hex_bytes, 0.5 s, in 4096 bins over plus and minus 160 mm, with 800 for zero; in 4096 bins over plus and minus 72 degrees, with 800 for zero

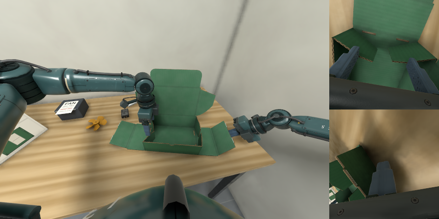R 296 444 331, -57 78 25, 69 62 -38, 0. L -68 380 341, 2 100 1, 9 -1 100, 84. Base. Head 4 40. Camera 472, 0 64 77, 100 0 0

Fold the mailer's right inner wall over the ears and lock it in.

7205CA7DB7FD8007E9FFF8008008008008008003AB800800800800800
